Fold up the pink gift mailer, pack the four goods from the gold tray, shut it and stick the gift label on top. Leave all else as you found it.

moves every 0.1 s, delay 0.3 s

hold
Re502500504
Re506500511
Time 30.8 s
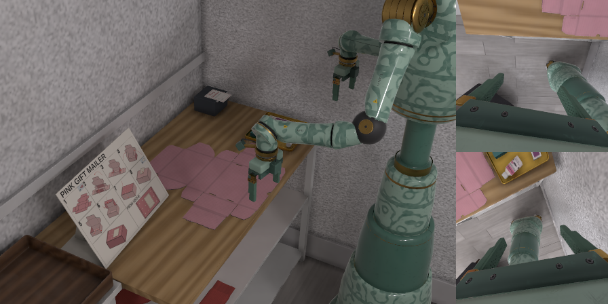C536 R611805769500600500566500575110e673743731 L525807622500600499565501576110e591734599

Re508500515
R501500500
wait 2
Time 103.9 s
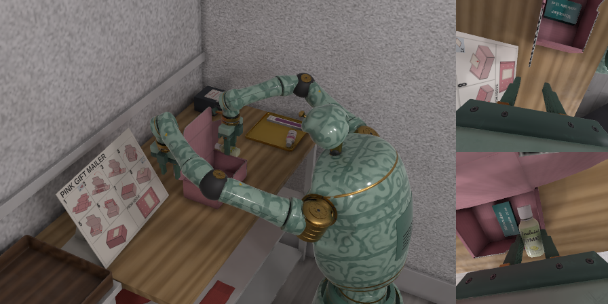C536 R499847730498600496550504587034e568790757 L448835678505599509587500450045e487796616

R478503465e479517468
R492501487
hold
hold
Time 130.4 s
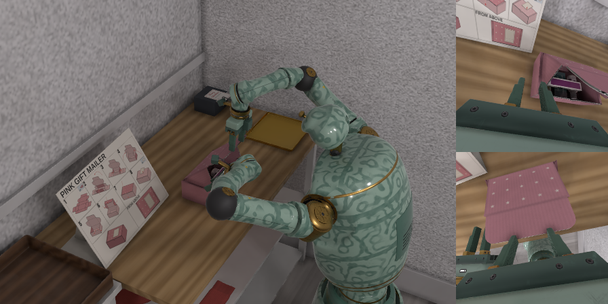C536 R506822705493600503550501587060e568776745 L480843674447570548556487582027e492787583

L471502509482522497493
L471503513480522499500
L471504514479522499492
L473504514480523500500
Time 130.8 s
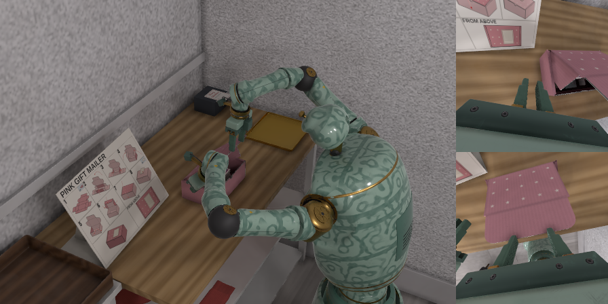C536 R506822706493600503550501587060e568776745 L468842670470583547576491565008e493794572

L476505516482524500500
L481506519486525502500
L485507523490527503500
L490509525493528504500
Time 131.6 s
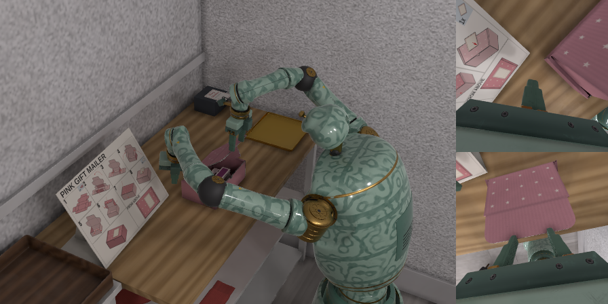C536 R506822706493600503550501587060e568776745 L450848686491598519599510496000e486796608

L507512534498519501500
L515513538498512500500
L522513540498505499500
L526513539498501498500
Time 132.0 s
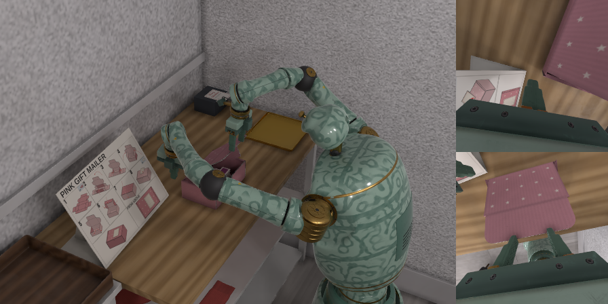C536 R506822706493600503550501587060e568776745 L450852700496598519590512457000e487802624

L526514536498500497500
L522513524498500496500
L516512507497500495500
L509508497498500496500
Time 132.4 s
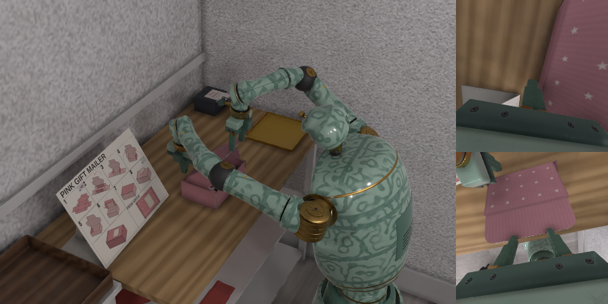C536 R506822706493600503550501587060e568776745 L459858716501599516586507450000e494808642

L503503497499499498500
L502501499
hold
hold
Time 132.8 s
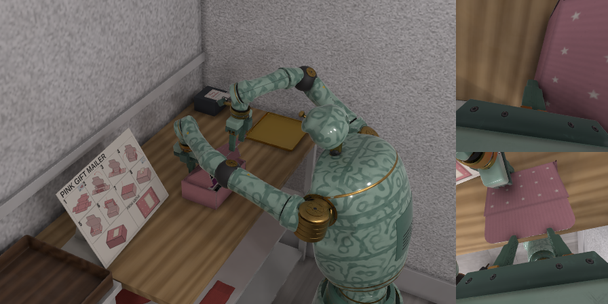C536 R506822706493600503550501587060e568776745 L465862719507599513587501450000e498812650

R503506497502501504500
R507515493506501509500
R509522491510501515500
R509524493512501521500
R507526496512501523500
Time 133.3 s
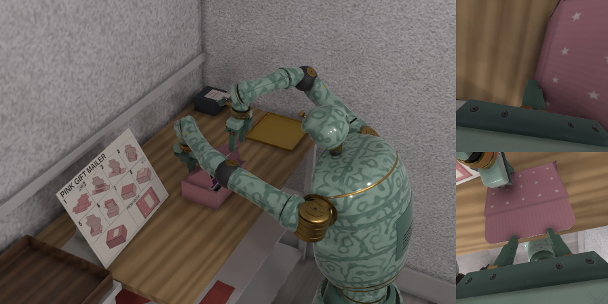C536 R507822705491600504550501587060e569775746 L465862719507599512587500451000e499812650

R505527498512500522500
R500527501510500517500
R495527503506500510500
R490524506501500502500
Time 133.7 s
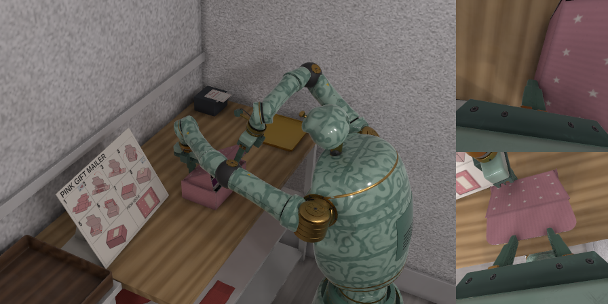C536 R511832701465592520551501586060e573773748 L465862719507599512587500451000e499812650

R485518509497500495500e488521509
R483512510493500486500e490524514
R484508510489500479500e489525511
R485507508487501476500
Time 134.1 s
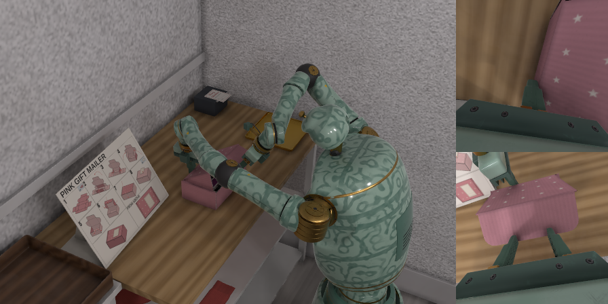C536 R510842702452583527550501586060e570775747 L465862719507599512587500451000e499812650

R487508507487501478500
R490513505490500483500
R494518504493500488500
R497515502496500493500 L501505500
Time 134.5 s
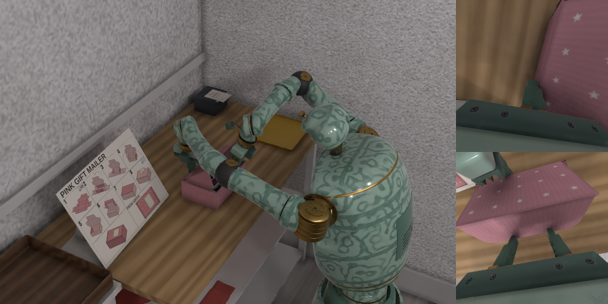C536 R503846706476596514550500586060e565784750 L465862719507599512587500451000e499812650

R499508501 L500513499500501500500
R501502500501500501500 L499518499
R501502499502500504500 L497523499
R501502499502500505500 L496526500500501500500
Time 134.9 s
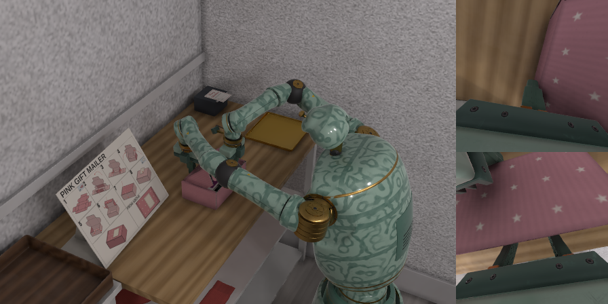C536 R501853708495600503550500586060e561792750 L465863719507599512587500450000e499812650

R501502499502500505500 L495530501501501501500
R500502499503500505500 L493527504504500505500
R502498498503500505500 L493516505507499512500
R503498498502501504500 L495509503507500511500
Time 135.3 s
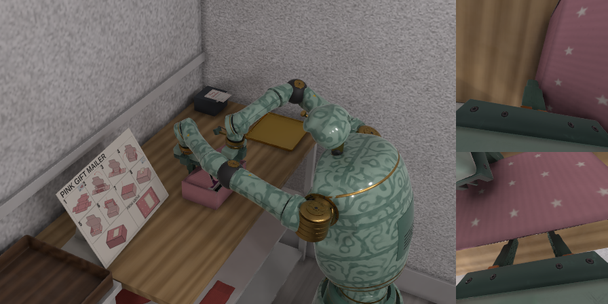C536 R502853707491599505550500586060e561792750 L465866719507599512586500449000e499814652

L498507502505501506500
hold
hold
R501498502501500501488 L498502501
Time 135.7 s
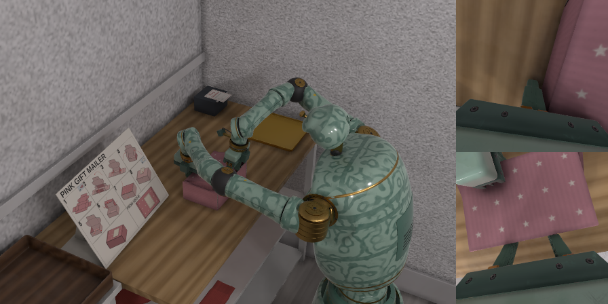C536 R503854706485599508550500586060e562790751 L462873720498599517586511450000e495816646

R515490505504499504500 L497483502e498488495
R530483510507498507480 L496461503e501477497
R536486523512493507500 L498447502
R533495536517489504491 L503446500500500501500
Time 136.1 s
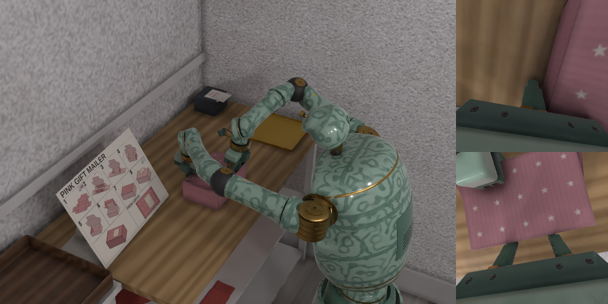C536 R503854706485598509550500587058e563790751 L463873720497599517585511449000e494816645

R528501544519487502500 L513452498496499499500
R526502546520486501496 L526460495492499497500
R522501548520486502500 L538473490492500497500
R516501550519486502500 L545487486492500498500e498477484
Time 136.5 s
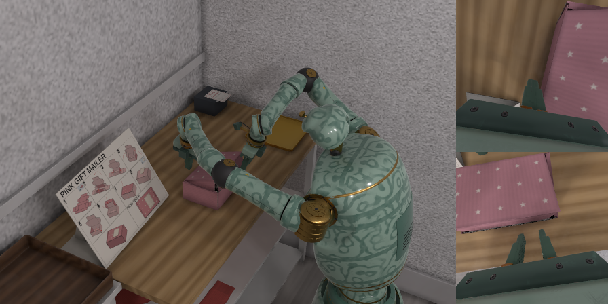C536 R516850715475594523542490590029e574783758 L462855720495598518585513449000e496806646

R509502552518487501500 L549497483493499498500
R506503553518488501500e528525527 L549503483493499498500
R503503553518488502500e531528527 L540509486495500498500
R500502553517488502500 L527516490496500498500
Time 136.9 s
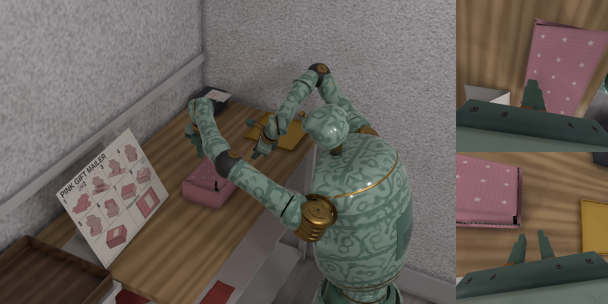C536 R525851735465584541523465591025e586784768 L476843717498600508586506449000e498796644

R497501553517488502500 L515522494
R494503553516489502500 L507526497
R492503554516489502500 L502527499
R492502554515489502500 L501526499
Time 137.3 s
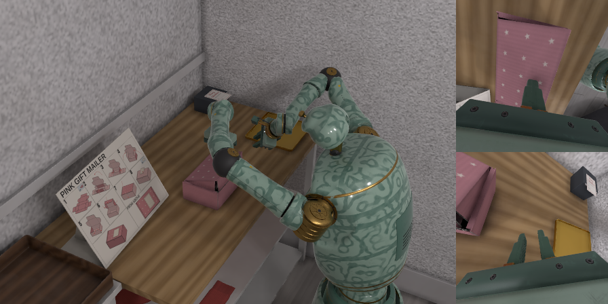C536 R526852757455572553509444582025e600795779 L492846711499600501586501450000e497792638

R492502553515489502500 L501516499
R490502553515490502500 L501506499
R489502553515490502500e521512502
R488502552514490502500e516510501
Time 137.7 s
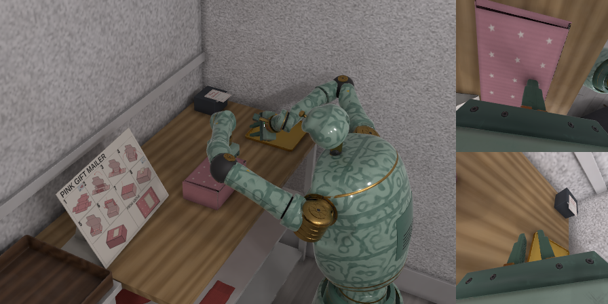C536 R523853780444558559498427569025e614807784 L494857710500600500586500449000e494797638

R488501552514489502500e514510501
R488502552514489502500e506507500
R488502552513490502500
R487500551513490502500
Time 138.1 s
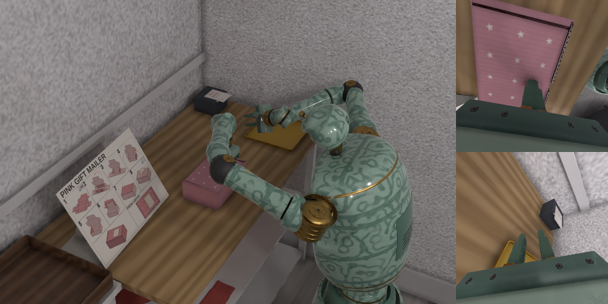C536 R519854802434544561491415551025e623813785 L494857710500600500586500450000e494798638

R486502551513490502500
R486501550513490502500
R488501545512491502500
R489500540511492502500
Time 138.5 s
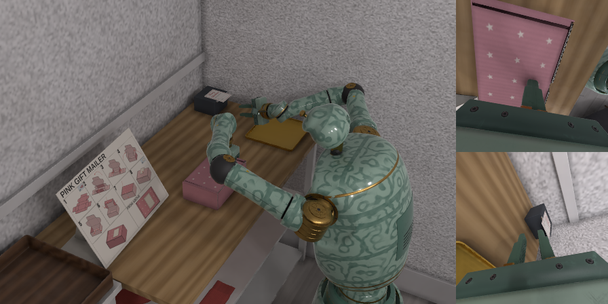C536 R514855824424531558486406532025e624816786 L494857710500600501586501450000e494798638

R492502531508494501500
R498503517
hold
R500499500501500501500
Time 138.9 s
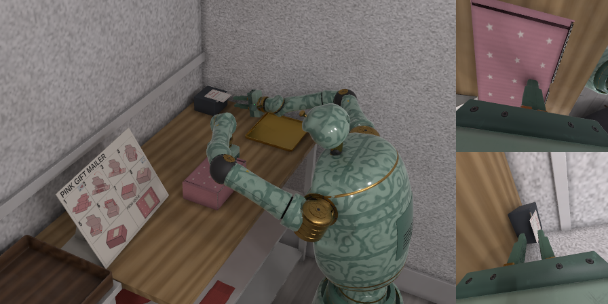C536 R508855843416519551486402513025e617824786 L494857710500600500586500450000e494798638

R500500500
hold
hold
R491500505 L499486500
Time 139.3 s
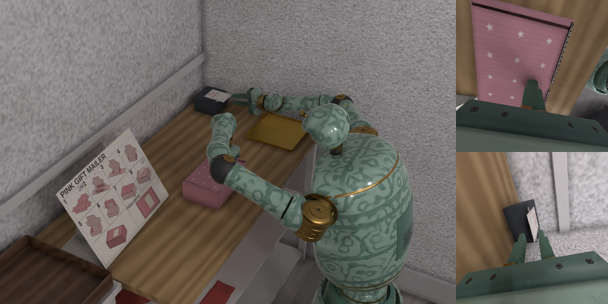C536 R508856848415517550485402509025e615829785 L494857710500600500586500450000e494798638

R482500510 L496470503
R478501512 L488466511
R481501511500501500488 L482475519
R489502507 L476483527
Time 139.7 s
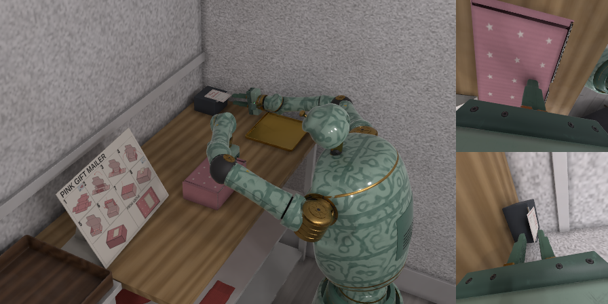C536 R506856849415517550486401509025e613830785 L494856710500600500586500449000e494797638

R496501503 L475489528
L485494517e518513528
Le505507509
hold
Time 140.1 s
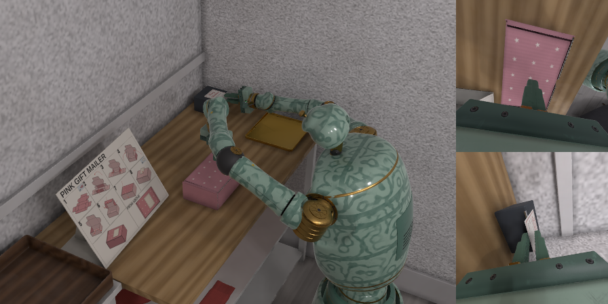C536 R499857853415517550485401509013e602835782 L486845718501600500586499449000e501795647

R501498499500500500487
hold
R501499500 L500500500
hold
